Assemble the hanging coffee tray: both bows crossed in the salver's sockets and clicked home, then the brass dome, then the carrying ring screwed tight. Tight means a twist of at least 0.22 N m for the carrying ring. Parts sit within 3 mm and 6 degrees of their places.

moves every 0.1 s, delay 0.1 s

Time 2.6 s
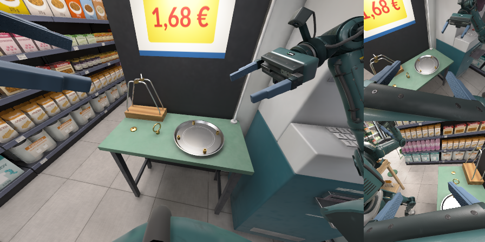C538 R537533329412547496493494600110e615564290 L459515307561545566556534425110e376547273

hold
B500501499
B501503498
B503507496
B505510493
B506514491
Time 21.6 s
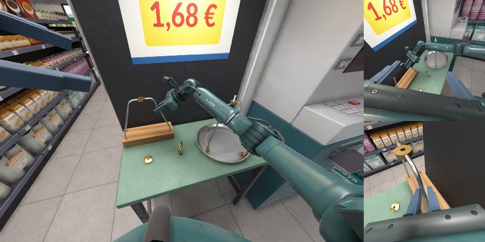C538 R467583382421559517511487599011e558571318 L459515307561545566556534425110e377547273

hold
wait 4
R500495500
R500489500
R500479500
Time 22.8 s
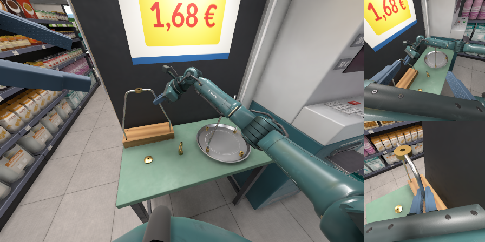C538 R468571381422559519514487598007e558566319 L459515307561545566556535425110e376547273

R530479482500515500500
R540482476500517500500
R545485473499517500500
R548489474499517500500
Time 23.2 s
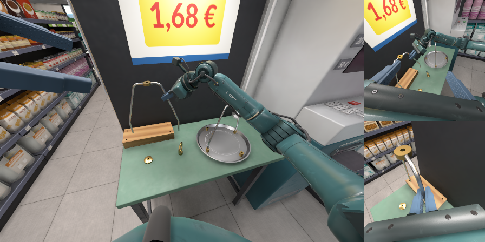C538 R485561371429559538538487591007e578567315 L459515307561545566556534425110e376548272

R550492475499517500500
R552493476499516500500
R554496478499516500500
R555499482500516500500
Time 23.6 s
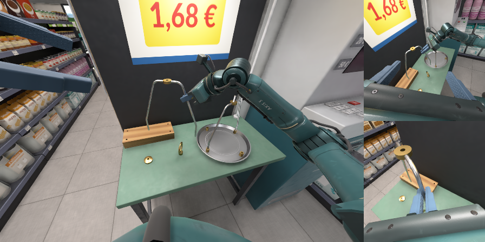C538 R504558362438559553557487581007e593567308 L459515307561545566556534425110e376548272

R556501485500516500500
R558504489499516500500
R559507494499516499500
R560510499499516499500
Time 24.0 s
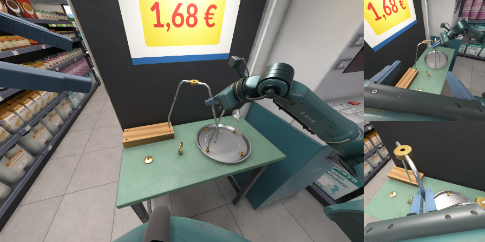C538 R531559355455559567577488563007e615564289 L459515307561545566556534425110e376547272

R559512504499516500500
R558516509500517500500
R555519512500517500500
R548523513500517499500
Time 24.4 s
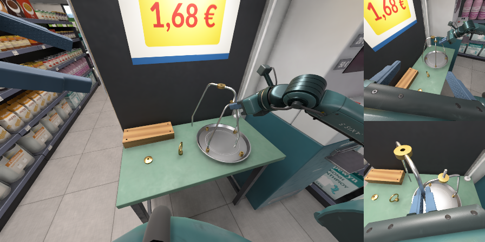C538 R552565358470559575588488545007e625558275 L459515307561545566556534425110e376547272

R540523513500516499500
R526519509500512500500
R514512505500508500500
R505506502
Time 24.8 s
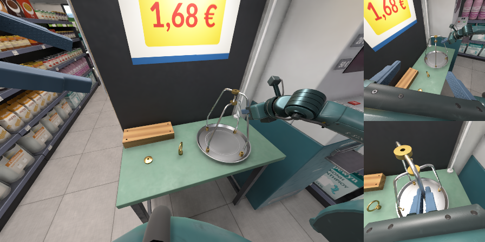C538 R567574362485559579596488527007e628553267 L459515307561545566556534425110e376547272

hold
hold
hold
R500502501501501501500
R500505502
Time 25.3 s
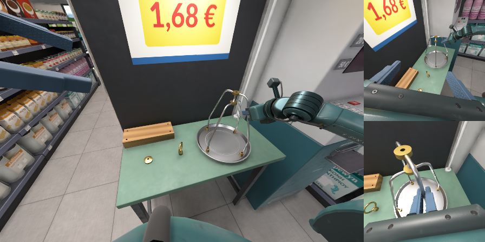C538 R568575362487559580596488525007e628554267 L459515307561545566556534425110e376547272

R500506501
R500504500
R500504500
R500504500
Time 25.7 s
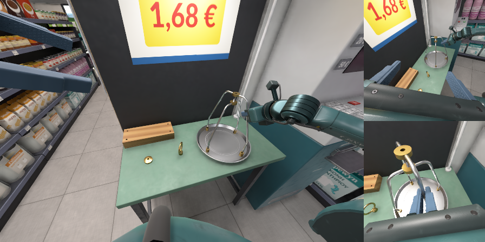C538 R568577363487559580596488524007e628554267 L459515307561545566556534425110e376547272

R500503500
hold
hold
hold
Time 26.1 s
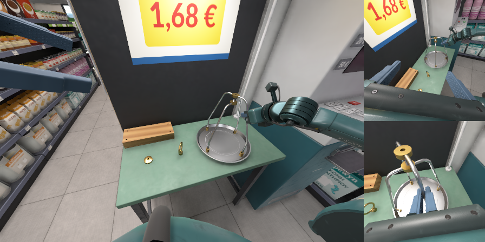C538 R568578363487559580596488524007e628555267 L459515307561545566556534425110e376547272

R500502500
R500505500501500501500
R500509500
R500512500
R500514500500500500500
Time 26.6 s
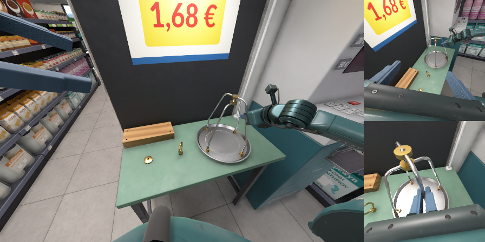C538 R568581363487558580597489524007e629555266 L459515307561545566556534425110e376547272

R499514500
R499512500
R500511499
R500514499
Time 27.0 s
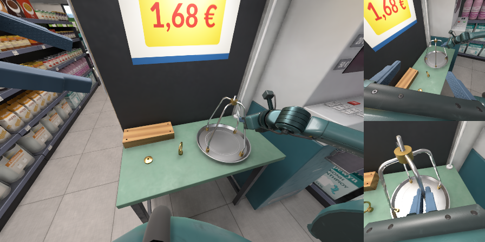C538 R568584363487557581596488524007e628556266 L459515307561545566556534425110e377547273

R500516499
hold
R500515499
R500512499
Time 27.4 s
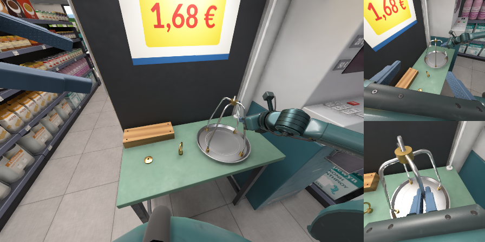C538 R568584364487555582596488523007e629556266 L459515307561545566556535425110e377548273

R500508499
R500505499
R500502499
hold
hold
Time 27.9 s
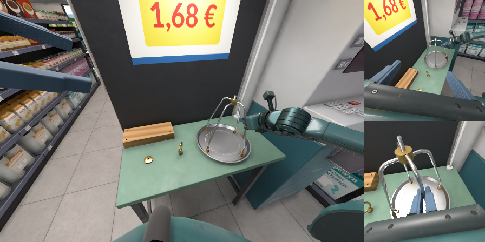C538 R568584363487557581596488524007e629555266 L459515307561545566556534425110e376547273

R500502500498500500518
hold
hold
hold
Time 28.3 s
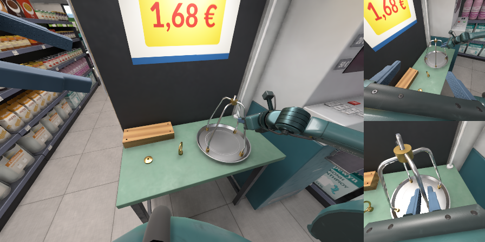C538 R568585363487558580596489524021e628556266 L459515307561545566556534425110e376547273

R501499499500500500506
R501496495
R501493490
R500487482500498500500
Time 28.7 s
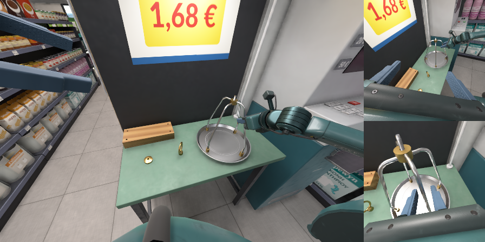C538 R568584362487558580596489524031e629553264 L459515307561545566556534425110e376547272

R497482475499494500535
R487482471498490501500
R475486472498486501500
R463495479498483501500
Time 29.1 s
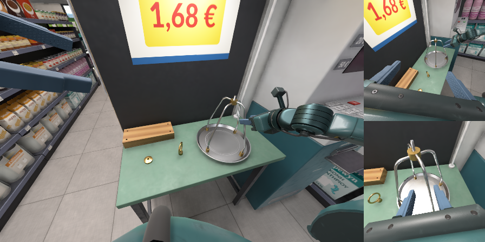C538 R566578353480559578594490532049e631541258 L459515307561545566556534425110e376547273

R454504485498483501500
R449513490498484502500
R448518494498486502500
R449522495498487501500e478555535
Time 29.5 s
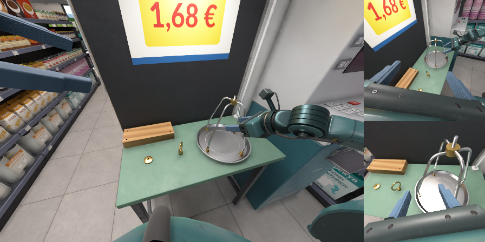C538 R544580345459560568583493556066e628558267 L459515307561545566556534425110e376547272

R450524495498488501500e475547532
R450524494499489501500e472541529
R451525493499490501500
R451525492499490501500
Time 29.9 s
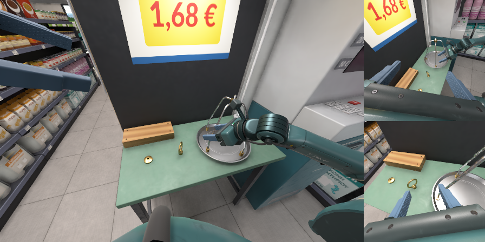C538 R526588344449561560573495568066e619572278 L459515307561545566556534425110e377547273

R451525492499490501500
R453525492499491500500
R453525492499491500500
R452525493499491501500
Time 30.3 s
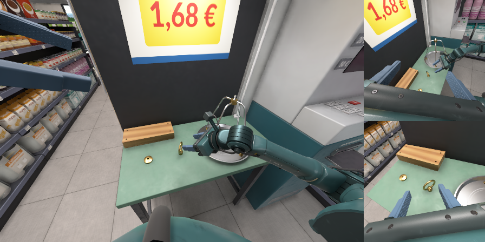C538 R502600340440562550561496579066e601589288 L459515307561545566556534425110e377547273

R453526494499492501500
R454527495499492501500
R455527497499492501500e466513510
R457527501499493501500e467509510
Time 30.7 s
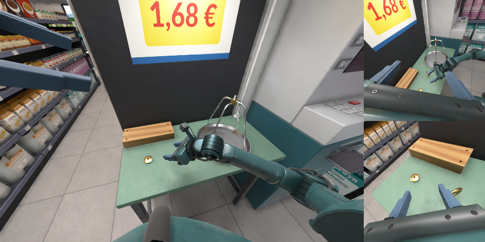C538 R482611338433562541551498586066e586597292 L459515307561545566556534425110e377547273

R461526504499494501500
R472521504499495500500
R483514504500497500500
R493506503
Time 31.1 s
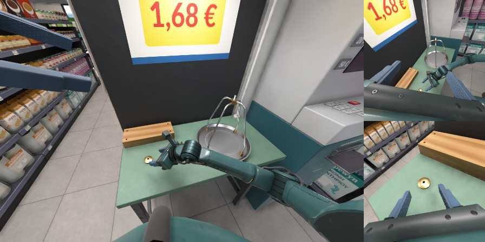C538 R468621339430562535544499590066e576599295 L459515307561545566556534425110e377547273

R498502501
hold
hold
R494505504499500500500
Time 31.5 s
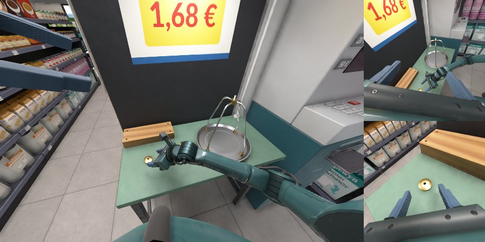C538 R466622340429562534543499590066e575600295 L459515307561545566556534425110e376547273

R488511508
R482515510
R480517509
R484514507
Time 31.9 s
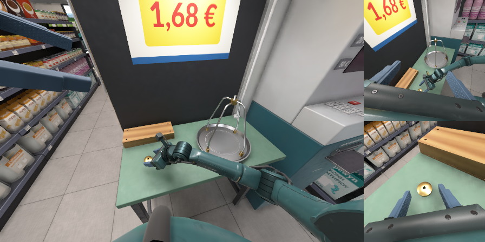C538 R460627343429562534543500590066e570600296 L459515307561545566556534425110e377547273

R490509505
R496504502
hold
hold
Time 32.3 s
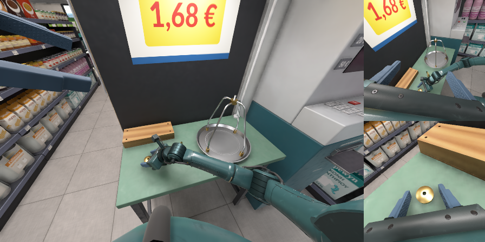C538 R456631345429562534543500590066e564601297 L459515307561545566556534425110e377547273

R501501501500500500460
R500501501500500500460
R500500500500500500460
R500499499500500500460
R500500500500500500460
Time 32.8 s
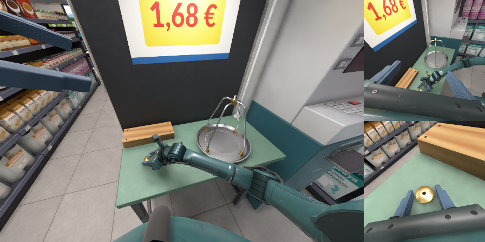C538 R456631345429562534543500590043e564601296 L459515307561545566556534425110e377547273

R500500500500500500490
R500501500500500500490
R500501500500500500490
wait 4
R501496500
R502489501
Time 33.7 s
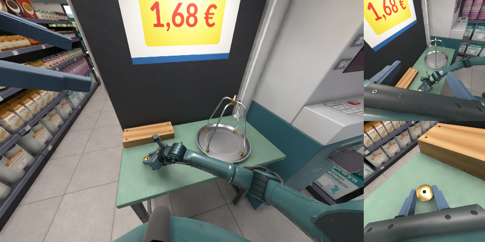C538 R456631345429562534543500590038e564601296 L459515307561545566556534425110e377547273

R505475503500501500500
R511465504500502500500
R520459507500502500500
R528459510500503500500
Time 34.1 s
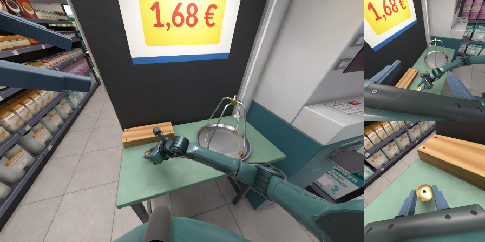C538 R460619346430562535545500589038e567599299 L459515307561545566556534425110e377547273

R534461512500504500500
R537464513500504500500
R539466513500504500500
R540467513500504500500
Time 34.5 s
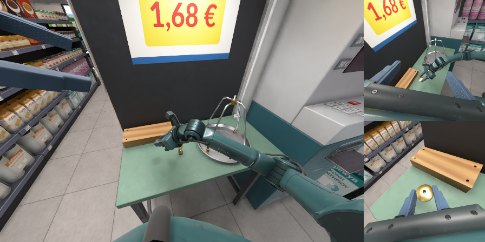C538 R477601351433562539550500586038e580591301 L459515307561545566556534425110e377547273

R541467513500505500500
R542467512500505500500
R542467512500505500500
R541468512500505500500
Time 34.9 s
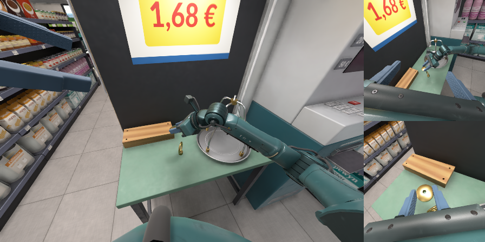C538 R493589356435562544556500583038e590585301 L459515307561545566556534425110e377547273

R541467511500505500500e526477495
R541467511500505500500e526476494
R541466511500505500500
R541467511500506500500
